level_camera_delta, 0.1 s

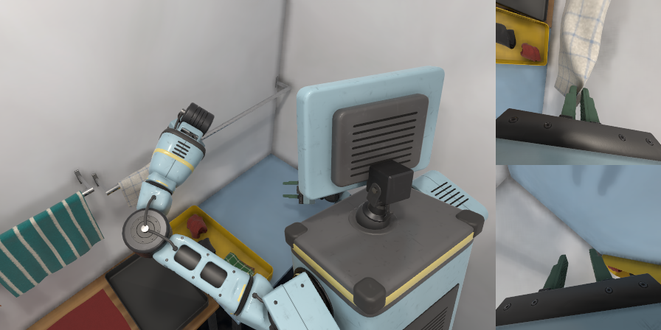R 181 962 845, -74 51 44, 1 66 -75, 40. L -207 653 737, -41 83 38, -61 -56 57, 9. Base. Camera 1099, 2 70 72, 100 -2 0

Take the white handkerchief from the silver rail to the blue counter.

L500500500502501502496
